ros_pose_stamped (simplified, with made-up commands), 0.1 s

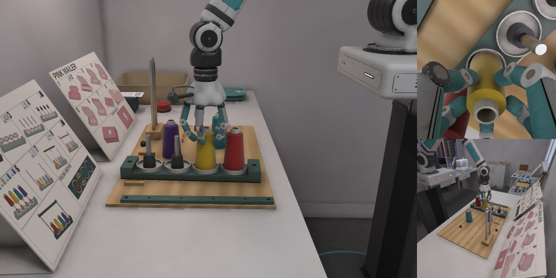R 559 101 123, 0 -1 -100, -28 -96 1, 43, tips 0 -29 147, 28 -9 147, 17 24 147, -17 24 146, -29 -8 147. Base. Camera 562 1058 471, -1 -94 -35, -100 1 1
pose: {position: {x: 0.5587, y: 0.1012, z: 0.1235}, orientation: {x: 0.990, y: -0.141, z: -0.001, w: 0.003}}
gripper: {position: 0.0428}
thumb: {thumb_x: 0.0000, thumb_y: -0.0292, thumb_z: 0.1466}
index: {index_x: 0.0276, index_y: -0.0093, index_z: 0.1465}
middle: {middle_x: 0.0174, middle_y: 0.0240, middle_z: 0.1466}
ring: {ring_x: -0.0172, ring_y: 0.0238, ring_z: 0.1464}
little: {little_x: -0.0286, little_y: -0.0085, little_z: 0.1466}
base: {forward: 0.0000, left: 0.0000, turn_left: 0.000}

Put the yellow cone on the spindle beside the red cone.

pose: {position: {x: 0.5584, y: 0.0989, z: 0.1393}, orientation: {x: 0.990, y: -0.141, z: -0.001, w: 0.003}}
gripper: {position: 0.0534}
thumb: {thumb_x: 0.0000, thumb_y: -0.0362, thumb_z: 0.1466}
index: {index_x: 0.0336, index_y: -0.0113, index_z: 0.1465}
middle: {middle_x: 0.0214, middle_y: 0.0290, middle_z: 0.1466}
ring: {ring_x: -0.0212, ring_y: 0.0288, ring_z: 0.1464}
little: {little_x: -0.0346, little_y: -0.0105, little_z: 0.1466}
base: {forward: -0.0001, left: 0.0001, turn_left: 0.000}
